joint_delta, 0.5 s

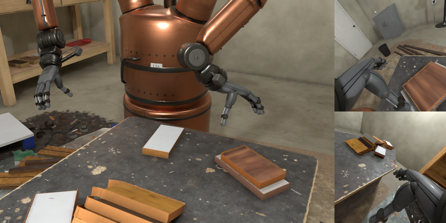R joints 19 66 6 102 -41 -26 11, 531 -86 120, 1 40 -92, 97 22 11, 81, tips 13 -24 96, 17 102 96, 3 103 97, -10 103 94. L joints 51 70 37 96 76 -93 14, 394 438 123, 15 31 -94, 79 -60 -7, 81, tips 13 21 98, 18 -99 98, 3 -100 99, -11 -101 96. Torso joints 12. Camera 1155 608 490, -80 -42 -42, -46 89 0

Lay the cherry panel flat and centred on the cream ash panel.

R500500500500501500500500t500499499i500500500m500500500r500500500 L505473509551517488526500t500500500i500500500m500500500r500500500
